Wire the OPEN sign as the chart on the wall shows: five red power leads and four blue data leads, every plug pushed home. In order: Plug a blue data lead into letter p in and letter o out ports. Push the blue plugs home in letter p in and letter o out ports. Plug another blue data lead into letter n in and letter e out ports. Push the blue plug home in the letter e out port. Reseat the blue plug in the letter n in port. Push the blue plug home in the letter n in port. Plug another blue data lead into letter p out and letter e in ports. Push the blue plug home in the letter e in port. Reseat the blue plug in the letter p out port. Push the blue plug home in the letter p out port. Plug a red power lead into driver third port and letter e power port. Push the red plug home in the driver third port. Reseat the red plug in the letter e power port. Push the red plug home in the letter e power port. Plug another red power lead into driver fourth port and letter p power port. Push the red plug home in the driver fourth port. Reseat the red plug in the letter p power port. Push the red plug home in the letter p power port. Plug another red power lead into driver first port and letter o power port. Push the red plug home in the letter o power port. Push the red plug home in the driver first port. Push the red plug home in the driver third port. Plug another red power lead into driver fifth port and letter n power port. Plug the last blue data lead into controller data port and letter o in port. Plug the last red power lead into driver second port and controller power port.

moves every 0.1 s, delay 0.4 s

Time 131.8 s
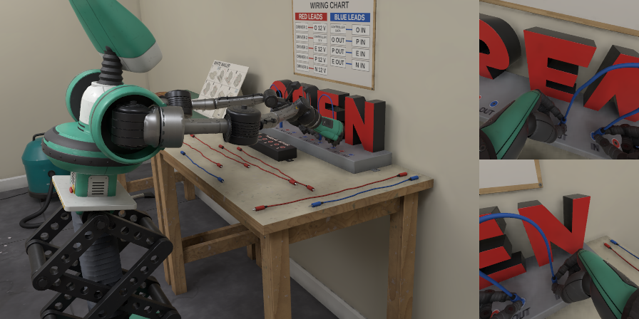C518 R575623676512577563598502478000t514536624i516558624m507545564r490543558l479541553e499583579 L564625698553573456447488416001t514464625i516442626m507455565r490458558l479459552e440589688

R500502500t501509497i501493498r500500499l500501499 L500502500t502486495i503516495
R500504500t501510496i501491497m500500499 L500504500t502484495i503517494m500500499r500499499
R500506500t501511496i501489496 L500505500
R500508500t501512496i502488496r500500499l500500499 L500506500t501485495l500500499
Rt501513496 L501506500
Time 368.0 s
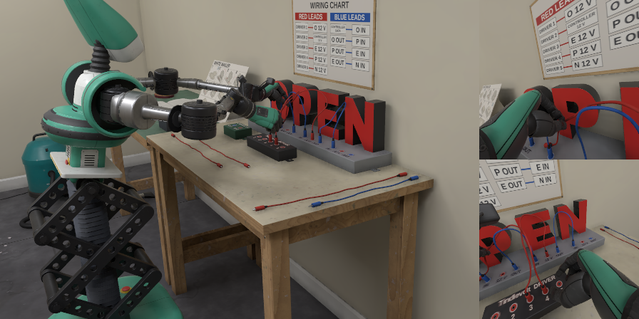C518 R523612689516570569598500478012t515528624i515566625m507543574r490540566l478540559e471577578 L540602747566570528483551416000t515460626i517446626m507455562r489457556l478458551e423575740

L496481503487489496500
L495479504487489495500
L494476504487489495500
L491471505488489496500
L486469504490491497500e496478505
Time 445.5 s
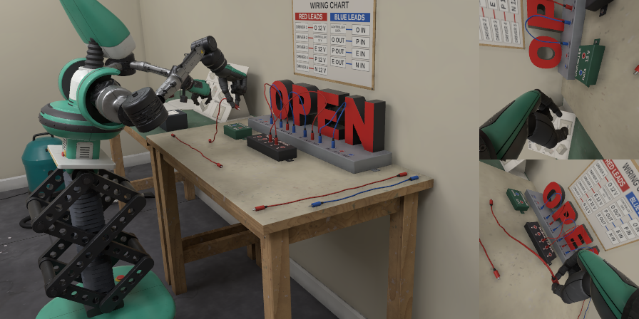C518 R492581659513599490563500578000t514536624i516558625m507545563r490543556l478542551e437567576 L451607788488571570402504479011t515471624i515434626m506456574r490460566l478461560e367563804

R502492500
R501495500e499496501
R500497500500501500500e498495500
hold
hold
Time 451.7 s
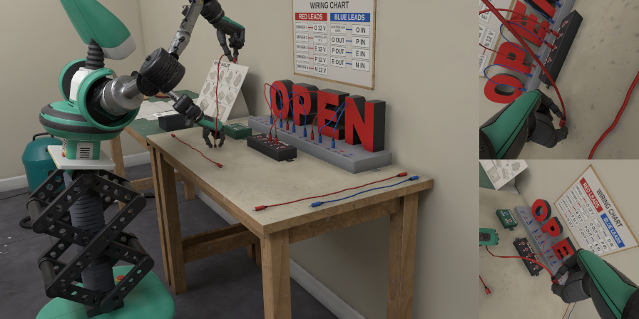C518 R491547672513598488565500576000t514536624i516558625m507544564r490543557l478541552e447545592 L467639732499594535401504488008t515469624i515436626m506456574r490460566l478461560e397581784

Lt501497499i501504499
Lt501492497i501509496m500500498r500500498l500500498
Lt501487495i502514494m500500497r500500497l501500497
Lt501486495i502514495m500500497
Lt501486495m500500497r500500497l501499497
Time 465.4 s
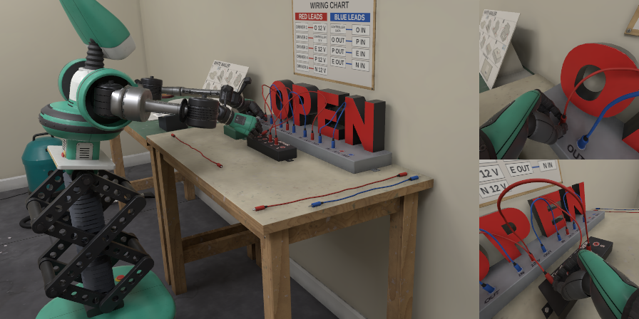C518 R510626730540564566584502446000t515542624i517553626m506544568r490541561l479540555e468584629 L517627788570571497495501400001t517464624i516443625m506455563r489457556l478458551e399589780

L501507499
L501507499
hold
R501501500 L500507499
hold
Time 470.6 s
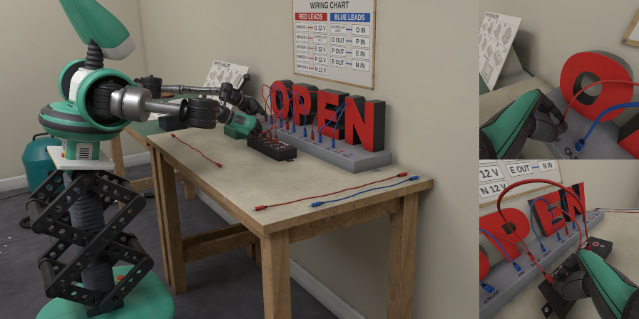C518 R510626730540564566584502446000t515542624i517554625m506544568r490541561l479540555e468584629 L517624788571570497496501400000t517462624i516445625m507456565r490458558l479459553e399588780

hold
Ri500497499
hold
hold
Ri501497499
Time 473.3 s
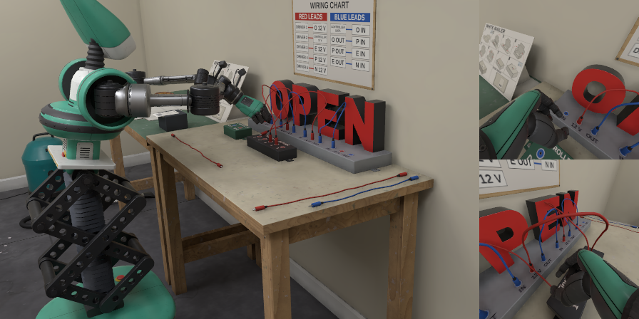C518 R518617736539582542571502430008t515531624i515564625m506544575r490540566l478539559e468577648 L493609786569571485479500402011t516472625i515435625m506456571r490459564l479461558e378583798

R506501503498502501500 L485497495499505501500
R503501501 L493499497
R501500501500500500500 L497499499500501500500
L499500500
R500500500
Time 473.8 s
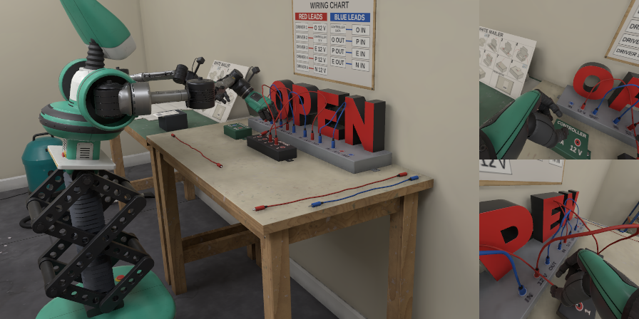C518 R525618741535589529564500423008t515531624i515564625m506544575r490540566l478539559e463576666 L476604782566571474463500407011t515472625i515435625m506456574r490460566l479461560e359581806

hold
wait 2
R502507500500502500500
R504514501500503500500
R503515502
R502512502500502500500
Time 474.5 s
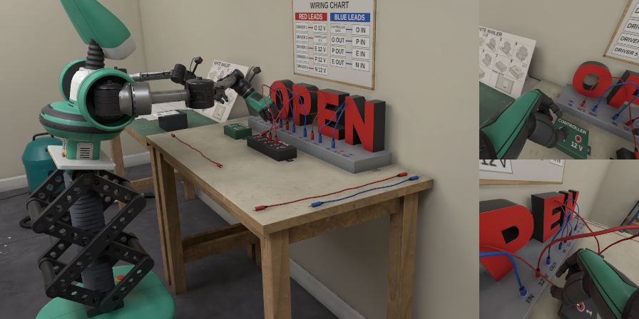C518 R526618741535589529564500423008t515531624i515564625m506544575r490540566l478539559e463576667 L475604781565571473462500408011t515472625i515435625m506456574r490460566l479461560e356580807

R502508501
R501503500
hold
R500500500
R500500500
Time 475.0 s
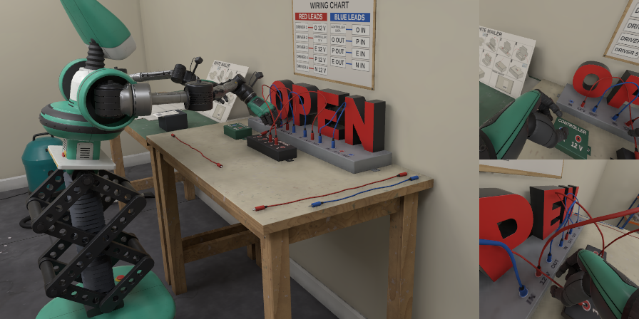C518 R527624742536589528561500421008t515531624i515564625m506544575r490540566l478539559e461579671 L475604781565571473462500408011t515472625i515435625m506456574r490460566l479461560e357580807

hold
Rt500503500i500499500
Rt500505500i500497500
Rt500505500
Rt500505500i500497500
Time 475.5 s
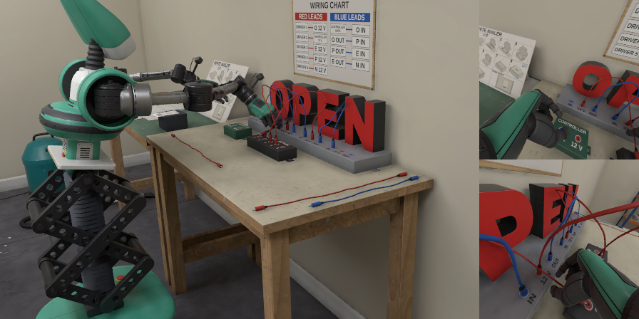C518 R528625742536589528560500420008t515531624i515564625m506544575r490540566l478539559e461579671 L475604781565571473462500408011t515472625i515435625m506456574r490460566l479461560e357580807

Rt500504500i500497500
Rt500504500i500497500
Rt500504500i500496500
Rt500505500i501496500
Rt500505500i501496500
Rt500506500i501495500
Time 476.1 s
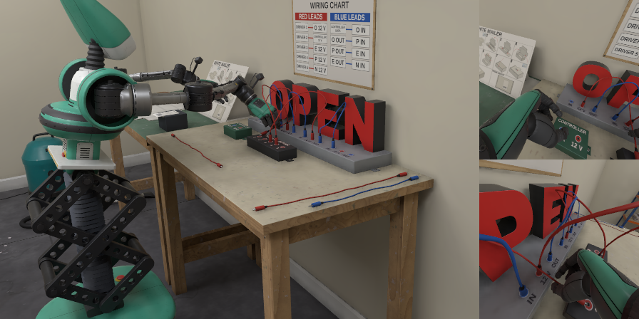C518 R528625742536589528560500420000t515538624i516560626m506544574r490540566l478539559e461579671 L475604781565571473462500408011t515472625i515435625m506456574r490460566l479461560e357580807

Ri501494499
Rt500505499i501492498
Ri501491498
Rt500509498i501492498
Rt501514496i502488496m500500497r500500498l501500499
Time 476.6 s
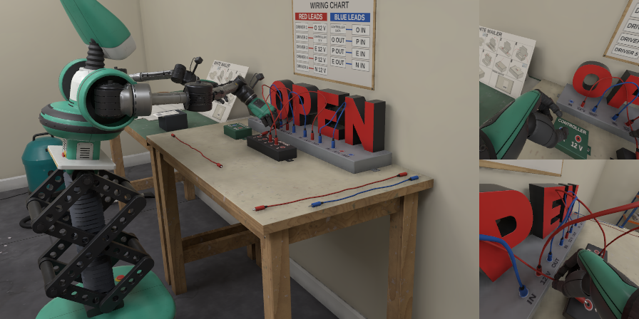C518 R528625742536589528560500420000t515542625i516557627m506544574r490540566l478539559e461579671 L475604781565571473462500408011t515472625i515435625m506456574r490460566l479461560e357580807

Rt501519494i502484494r500500497l501500497
Rm500500497
Ri503483494m500500497r500500497
Rm500500497r500500497l501500498
Rm500500497l501501498
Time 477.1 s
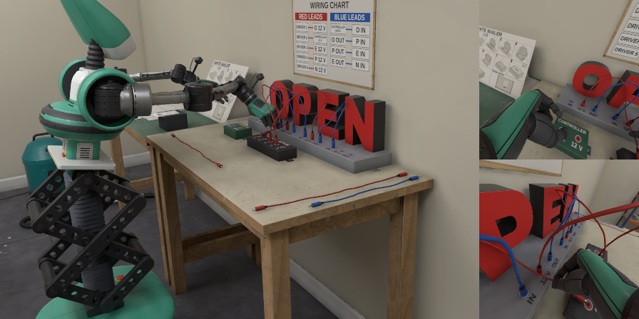C518 R528625742536589528560500420000t515542626i516556627m506544574r490540565l479539559e461579671 L475604781565571473462500408011t515472625i515435625m506456574r490460566l479461560e357580807

Rm500500497r500500497l500501498
Rm500500497l500500498
Rm500500497r499501497l500500498
Rm500500497l500501498
Rm500500497
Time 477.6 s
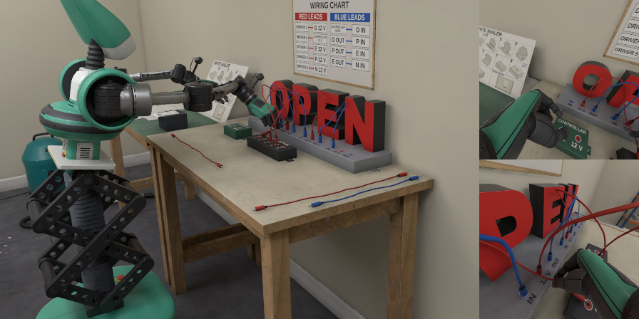C518 R528625742536589528560500420000t515543626i516557627m506544569r491540561l479540555e461579671 L475604781565571473462500408011t515472625i515435625m506456574r490460566l479461560e357580807

Rm500500497r500501499l500501499
Rm500501498l500501499
R499499500r500501499 L499499499
R497493499502498497500r500501499e506495490 L495499496
R494487497504496495500r500502499 L491500493500501500500
R489483495508494493500 L489501487
R485482494510491491500 L489503483500502499500
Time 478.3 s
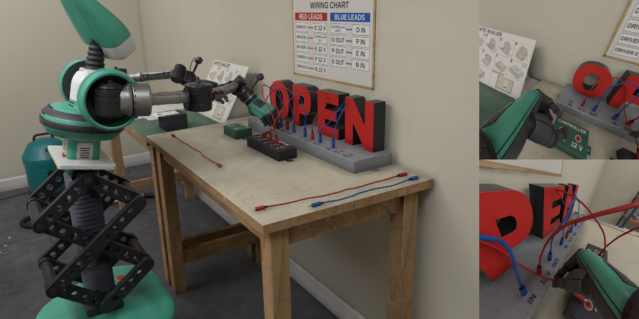C518 R528625742536589528560500420000t515543626i516557627m506545563r490542557l478542551e461579671 L475604781565571473462500408011t515472625i515435625m506456574r490460566l479461560e357580807

R484483493511490491500 L491504481499502499500
R484485493511489492500 L493504480499502499500
R484487493512489493500 L496504479500502499500
R484489492512489493500e504499463 L498505479500502499500e507501499
R484490492511488493500 L500504479499502499500
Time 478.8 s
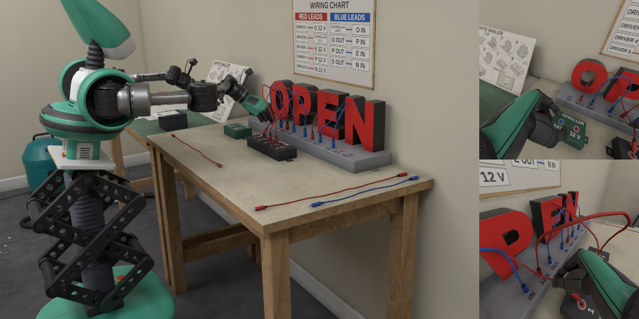C518 R522617740543580542569501428000t515543626i516557627m506545563r490543556l478542551e466577658 L470605775565570471460500408011t515472625i515435625m506456574r490460566l479461560e354581807

R485491493511487493500 L501504478
R485492493511487494500 L503505478500501500500
R485493493511488495500 L506505478500502499500
R486493493511487495500 L507505478
R487494493511486495500e492514467 L508505478499501499500
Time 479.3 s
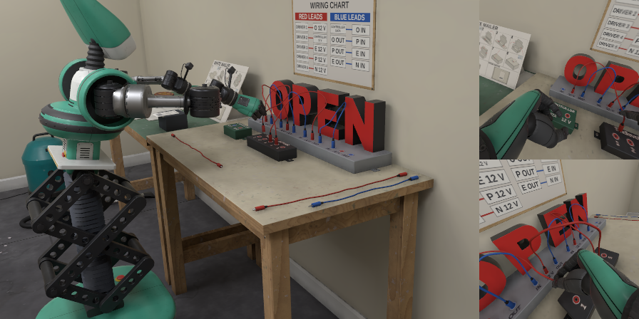C518 R514610737542562567583504444000t515543626i516556627m506545563r490543556l478542551e469577637 L468607764565569468457500410011t515472625i515435625m506456574r490460566l479461560e357582806

R487494493511486495500e489519468 L510505478e521503493
R487496493511487496500e488518470 L512505477500501500500
R488495493511486496500e487514472 L514503477
R488497494510486497500e487514474 L514505478500501500500
R490497495508488498500e488512480 L513504481
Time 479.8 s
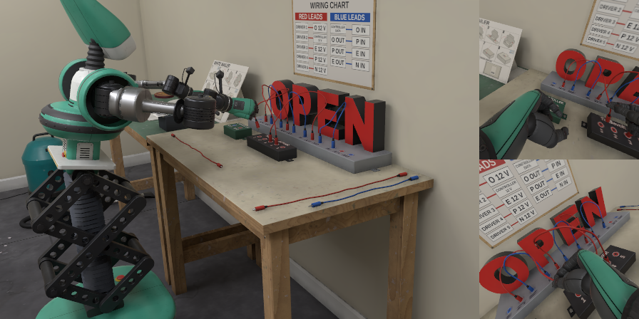C518 R505606734528543586594504467000t515543626i516556627m506545563r490543556l478542551e466581619 L472610752566567466455499411011t515472625i515435625m506456574r490460566l479461560e366586803

R493498496506490498500e489511485 L511503485
R494498497505492498500e492508489 L509502489
R496500498503495499500e494507493 L506502492
R498499499502497499500e496506496 L504501495
hold
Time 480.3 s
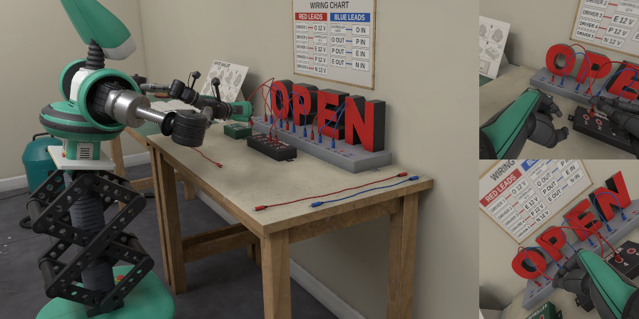C518 R498603732508526596600502491000t515543626i516556627m506545563r490543556l478542551e460589606 L479613740565567465453500412011t515472625i515435625m506456574r490460566l479461560e378588798

R499501499501499500500 L500500499
L500499500
R500499500
hold
hold
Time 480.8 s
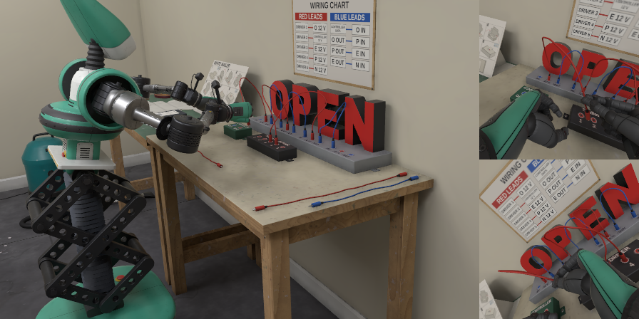C518 R497603731502521598600500498000t515543626i516556627m506545563r490543556l478542551e457593602 L482614737565567465453500412011t515472625i515435625m506456574r490460566l479461560e383589795

R500500500
hold
hold
hold
hold
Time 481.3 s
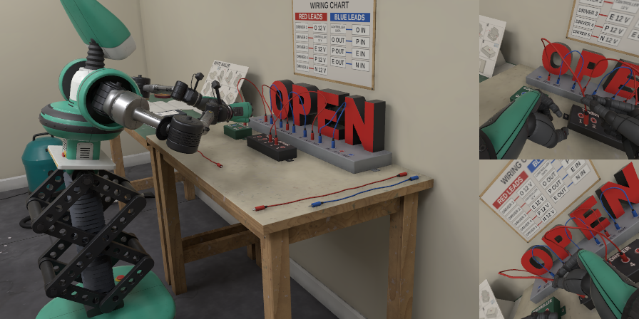C518 R496603731501521598600500499000t515543626i516556627m506545563r490543556l478542551e457593602 L482614737565567465453500412011t515472625i515435625m506456574r490460566l479461560e383589795

hold
hold
hold
hold
hold
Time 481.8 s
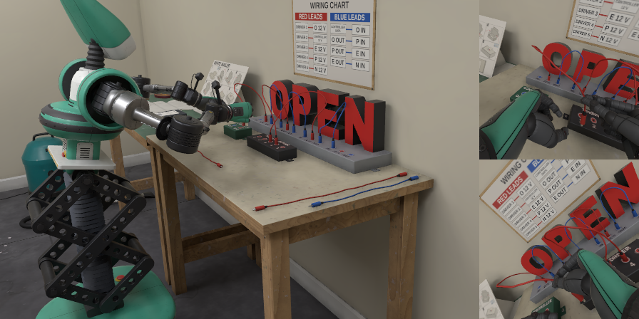C518 R497603731501521598600500499000t515543626i516556627m506545563r490543556l478542551e457593602 L482614737565567465453500412011t515472625i515435625m506456574r490460566l479461560e383589795

hold
hold
L504501500497504502500t500499500
L509503500493508504500t500494499i500504499m500500499l500500499
L513504500491510505500t500498500i500501500m500501500l501500500
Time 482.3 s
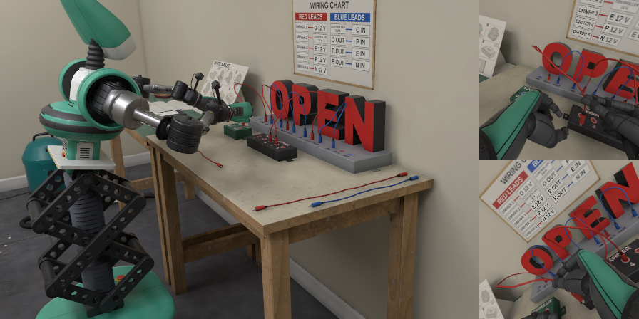C518 R497603731501521598600500499000t515543626i516556627m506545563r490543556l478542551e457593602 L482614737565567465453500412011t515472625i515435625m506456574r490460566l479461560e383589795

L515504498490512506500t500496499i500503500
L518504496489513506500t501491497i501508498m500500498r500499498l500500498
L520502494489512505500t500499500i499500500m500499500r500499500l499500500
L518501493492508504500t499504501i499498501m500500501r500500501l500500501
L513500493496505502500t499507502
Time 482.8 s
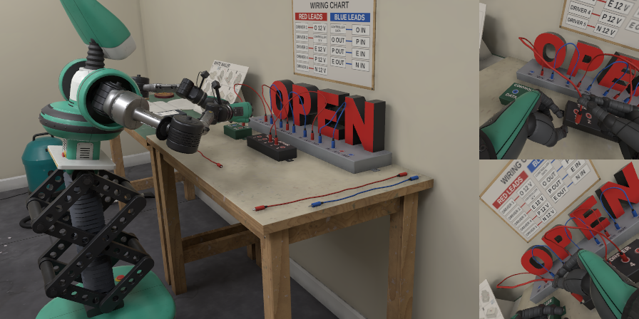C518 R496603731501521598600500499000t515543626i516556627m506545563r490543556l478542551e457593602 L486615736556567451443488418006t515468624i516436625m506457574r490460566l479461559e382589795

L509499493498503500500
L506499495499501500500
hold
L501500499
hold
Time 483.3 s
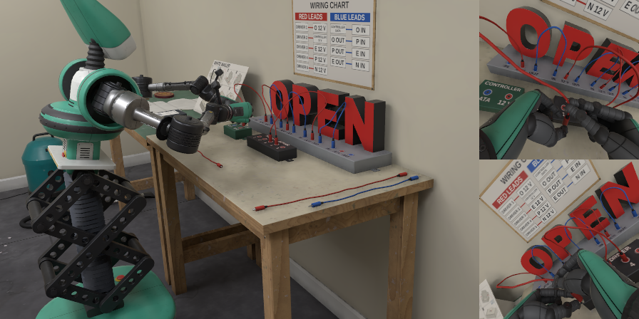C518 R497603731501521598600500499000t515543626i516556627m506545563r490543556l478542551e457593602 L494617732541563434433472431007t515469624i515437626m507457575r490460566l479461560e385589793

hold
L500499500
hold
Lt500496500i500504500
Lt500494500i501506500
Lt500494500i501506500
Lt500495500i501506500
Lt501496499i501505499m500500499
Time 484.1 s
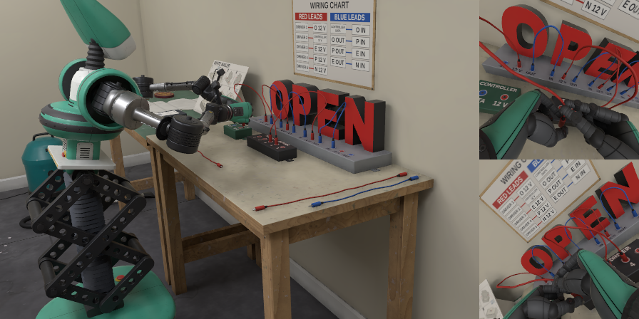C518 R497603731501521598600500499000t515543626i516556627m506545563r490543556l478542551e457593602 L496616731541562433432472432008t515470625i515437626m507457575r490460566l479461560e387589791

Lt501491497i501510496m500500498r500500498l500500498
Lt501486495i502514494m500500497r500500497
Lt501485494i502514494m500500497l501500497
Lt501484495i502515495m500500497r500500497
Li503515495m500500497r500500497l501500497
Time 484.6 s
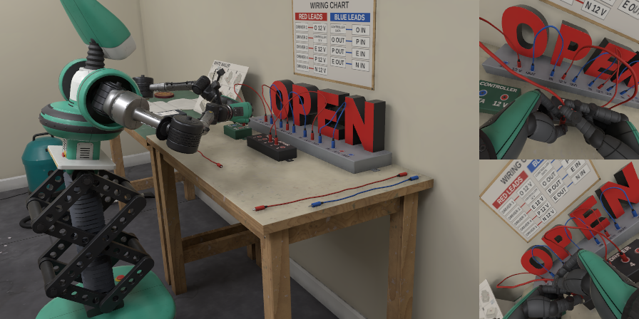C518 R497603731501521598600500499000t515543626i516556627m506545563r490543556l478542551e457593602 L496616731541562433432472432001t515466625i516442627m507457574r490460566l479461560e387589791

Lm500500497
Lm500500497r500500497l500500498
Lt502485495m500500497l500500498
Lm500500497r499500497l500500498
hold
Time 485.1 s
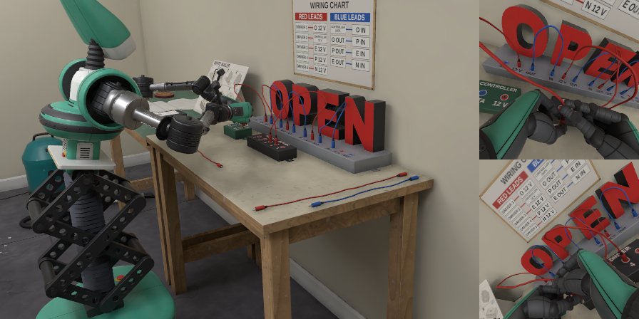C518 R497603731501521598600500499000t515543626i516556627m506545563r490543556l478542551e457593602 L496616731541562433432472432000t515464624i516443626m507457570r491460562l479461556e387589791

Lm500500497r500499498l500499498
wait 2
Rt501515495i502485495m500499501r500499501 Lm500499499r499499499l500499499
Rt501505498i501493497m500498503r500497503l500499501
Rt500491500i500502499m500498508r500497508l500499504
Rt500490499i499505499m500499509r500499505l501498505 Lt503485495m500499500r500498499l500499500
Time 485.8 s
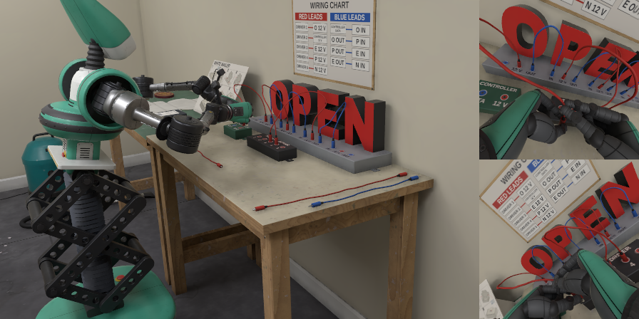C518 R497603731501521598600500499000t515543626i516556627m506545563r490543556l478542551e457593602 L496616731541562433432472432000t515464625i517442626m507456563r491460557l479460552e387589791

Rt500490498i499506499r500500504
Rm500500503r500500502l500499502
Rt500498499i500502500m500500502l500500502
Rr500500502l500500502
Rr500500502
Rl500500502
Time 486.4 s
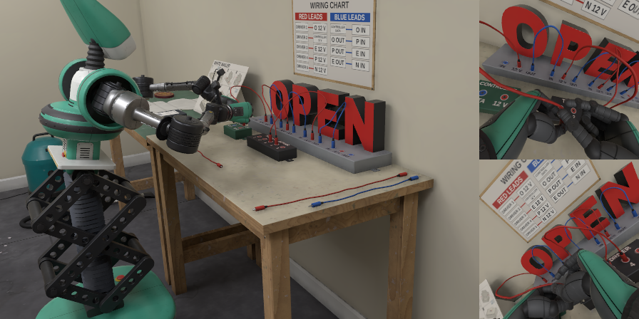C518 R497603731501521598600500499003t515534625i516559625m506543573r490541562l479540556e457593602 L496616731541562433432472432000t515464625i517442626m507455563r490458556l478458551e387589791

Rt500500501
hold
R500499495
R500497487499501500500e493501488
R501495474498501501500e486499478
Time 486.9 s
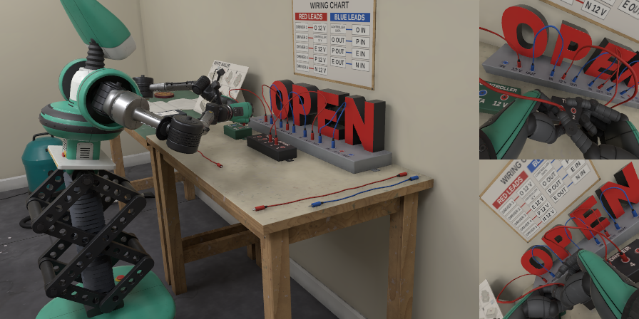C518 R497603731501521598600500499006t515532624i516561625m506543574r490540565l478540558e457593602 L496616731541562433432472432001t516464625i517442626m507455563r490457556l478458551e387589791

R502493462496502501500e482487468
R503491455494503500500 L500498498501499502500e503494499
R503491454493503501500 L500497497503498505500
R504490454492504502500 L501495496506498508500
R505491454490504502500 L501495494509497512500
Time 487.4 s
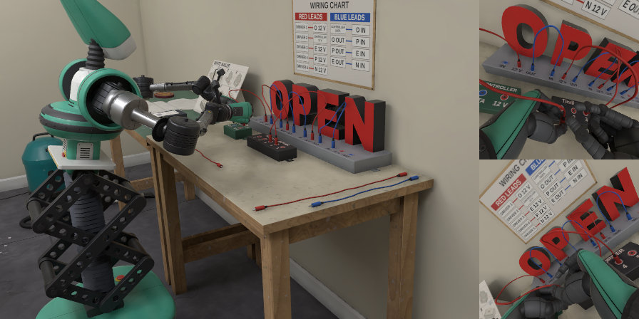C518 R497602725502522597600501498006t515532625i516561625m506543574r490540566l478540559e453593597 L496616731541562433432472432001t516464625i517442626m507455563r490457556l478458551e387589791

R506491454489505501500 L501493493510496513500
R506492453489505501500 L501492493510495514500
R506492454488505502500 L502493493510495514500
R506492454487506502500 L502493493511496514500
R505492454487506502500 L502493494511495513500t503485495
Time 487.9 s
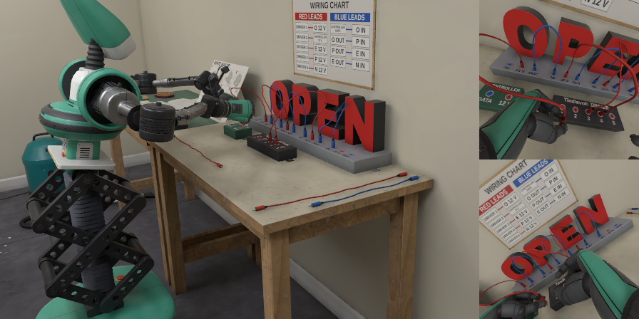C518 R499598700508536593600502490006t515532625i516561625m506543574r490540566l478540559e440576579 L496615730535572440438470427001t516464625i517442626m507455563r490457556l478458551e393584788

R506493454486507503500 L502492494511494513500
R505494459487506502500 L502493495511493510500e518481469
R504495467489505502500 L502493497511491506500
R503496476492504502500e488493498 L502495501509490499500
R502498483494503501500 L501499506505491491500
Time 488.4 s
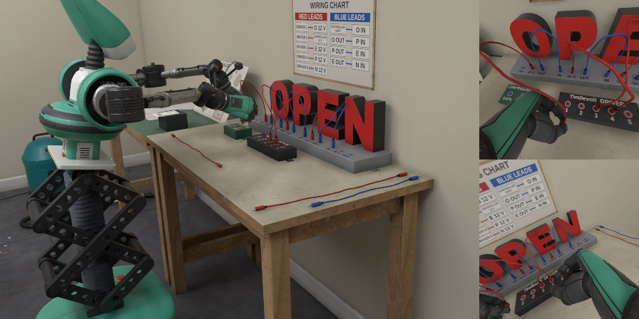C518 R502594674517556581598502479006t515532625i516561625m506543574r490540566l478540559e423561570 L496612727519589458453471417001t516464625i517442626m507455563r490457556l478458551e405574774

R502498491 L500502510502493486500
R501498497 L500502510501495484500
L500503509500495483500
L500503509499495483500
L500503509499496483500e489505517
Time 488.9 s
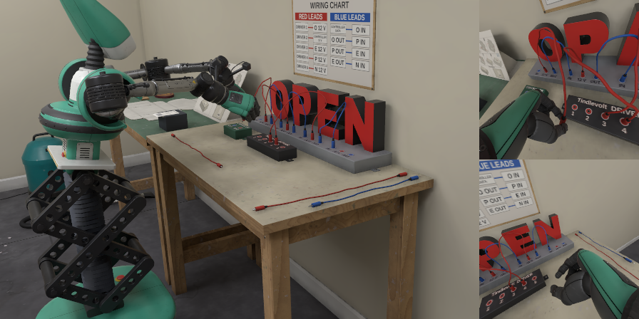C518 R504593657522570568595500470006t515532625i516561625m506543574r490540566l478540559e414554568 L497610727521595476469483406001t516464625i517442626m507455563r490457556l478458551e410568765

L500503509499496483500
L499503509499496485500
L499503507500497489500
L500502504500498493500
L500501501500499496500
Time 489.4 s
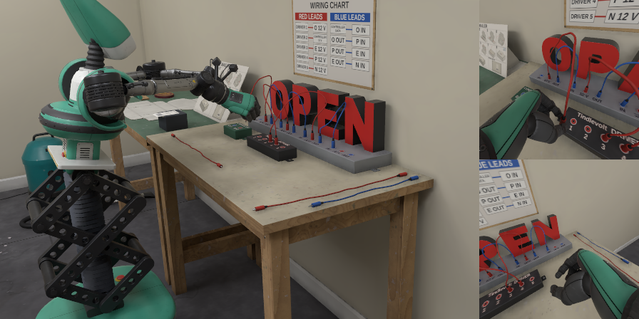C518 R504592656522570568595500469006t515532625i516561625m506543574r490540566l478540559e413553568 L499611733554581480475493404001t516464625i517442626m507455563r490457556l478458551e404572777

L500500501500499498500
hold
hold
L500500500
hold
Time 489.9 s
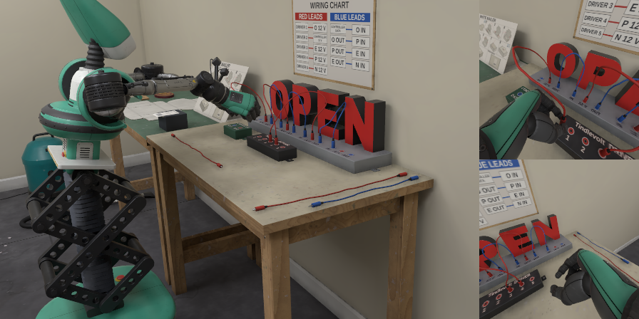C518 R504592656522571567595500469006t515532625i516561625m506543574r490540566l478540559e413553568 L499612735567572482478496403001t516464625i517442626m507455563r490457556l478458551e402575779

hold
hold
hold
hold
hold
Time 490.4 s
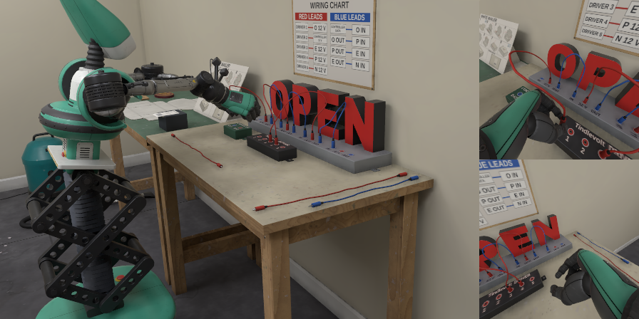C518 R504592656522570568595500469006t515532625i516561625m506543574r490540566l478540559e413553568 L499612736568571482478496402001t516464625i517442626m507455563r490457556l478458551e402575779

hold
hold
hold
hold
hold
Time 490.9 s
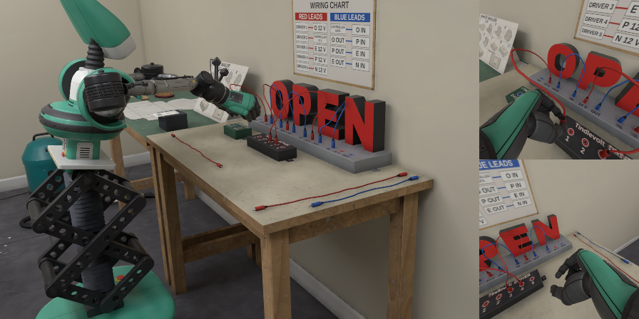C518 R504592656522570568595500469006t515532625i516561625m506543574r490540566l478540559e413553568 L499612736568572482478496402001t516464625i517442626m507455563r490457556l478458551e402575779

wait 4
L501501500
L509506498501500500500
L518512496503501500500
L522520495503501501500
L521525495503500501500e512508481
L513523497e508507486
L506516499e503506493
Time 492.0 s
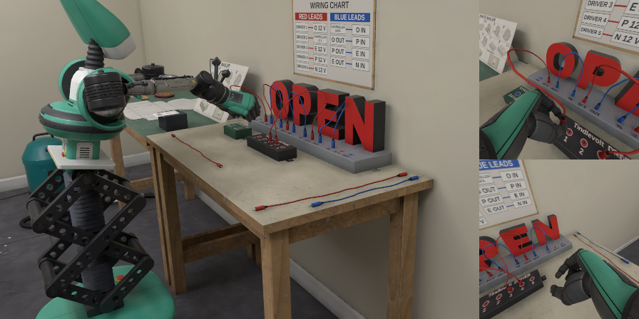C518 R504592656522571567595500469006t515532625i516561625m506543574r490540566l478540559e413553568 L502614735567572483478497402001t516464625i517442626m507455563r490457556l478458551e403576778

L502509500
L500504500
L499501500
hold
hold
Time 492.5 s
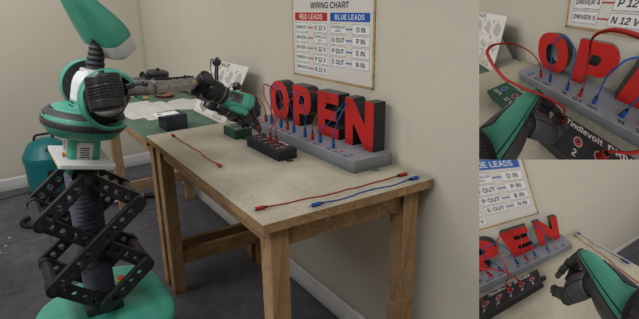C518 R504592656522571567595500469006t515532625i516561625m506543574r490540566l478540559e413553568 L510624733567573485478500403001t516464625i517442626m507455563r490457556l478458551e408580770

L500500500
hold
hold
hold
hold
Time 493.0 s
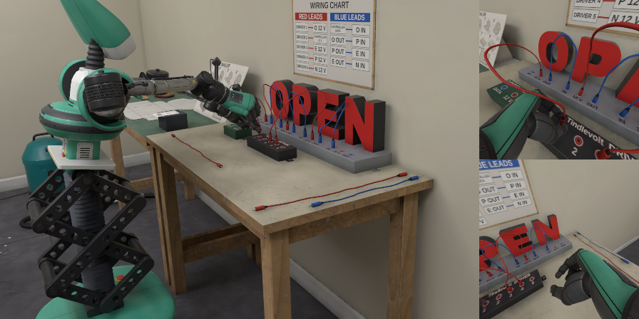C518 R504592656522570568595500469006t515532625i516561625m506543574r490540566l478540559e413553568 L510625733567573485478500402001t516464625i517442626m507455563r490457556l478458551e408580769

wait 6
L500501501501500500500
L500503501
L499504500
L499504500
L500504500
L500505500
hold
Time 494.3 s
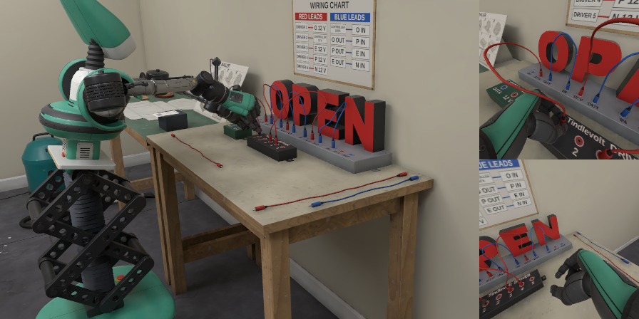C518 R504592656522570568595500469006t515532625i516561625m506543574r490540566l478540559e413553568 L510626734567573486478501402001t516464625i517442626m507455563r490457556l478458551e408581769

hold
hold
hold
hold
L500504499
